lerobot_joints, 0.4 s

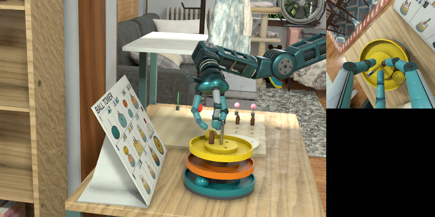R joints -29 62 44 64 -89 105, 538 434 184, -12 42 -90, 34 -83 -43, 26, tips 0 -21 152, 19 11 152, -18 11 152. Torso joints 596. Base. Camera 431 1729 585, 18 -95 -27, -98 -20 3
{"j1.pos": -28.6, "j2.pos": 62.3, "j3.pos": 43.8, "j4.pos": 64.4, "j5.pos": -88.9, "j6.pos": 105.1, "grip.pos": 18, "thumb_x.pos": 0.0, "thumb_y.pos": -21.2, "thumb_z.pos": 152.5, "index_x.pos": 18.7, "index_y.pos": 10.8, "index_z.pos": 152.4, "middle_x.pos": -18.3, "middle_y.pos": 10.6, "middle_z.pos": 152.5, "t1.pos": 595.7, "forward.pos": 0.0, "left.pos": 0.0, "turn_left.pos": 0.0}

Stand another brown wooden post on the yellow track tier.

{"j1.pos": -28.6, "j2.pos": 62.1, "j3.pos": 43.5, "j4.pos": 64.4, "j5.pos": -88.7, "j6.pos": 104.7, "grip.pos": 18, "thumb_x.pos": 0.0, "thumb_y.pos": -21.1, "thumb_z.pos": 152.5, "index_x.pos": 18.2, "index_y.pos": 10.5, "index_z.pos": 152.4, "middle_x.pos": -17.8, "middle_y.pos": 10.3, "middle_z.pos": 152.4, "t1.pos": 616.3, "forward.pos": 0.0, "left.pos": 0.0, "turn_left.pos": 0.0}
